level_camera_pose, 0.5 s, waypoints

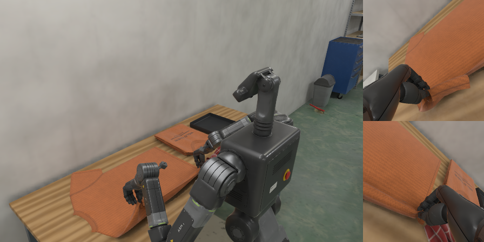R 120 943 1372, 6 100 -6, -74 9 67, 0, tips 13 39 125, 21 50 126, 3 51 126, -12 47 122, -28 49 109. L -176 853 975, 5 100 -5, 74 -7 -67, 0, tips 15 -40 125, 22 -50 126, 3 -47 125, -12 -47 122, -27 -49 109. Base. Camera 992, 1 43 90, 100 -2 0
R530736593506600494426509567000t500500500i500500500m500500500r500500500l500500500 L456713494505600495574493433000t500500500i500500500m500500500r500500500l500500500 B500500500

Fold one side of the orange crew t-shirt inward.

R526733596512599489427517566000t508541477i497477488m501489494 L444706504508599492573488433000t505460478i496523488m502511494r500499500
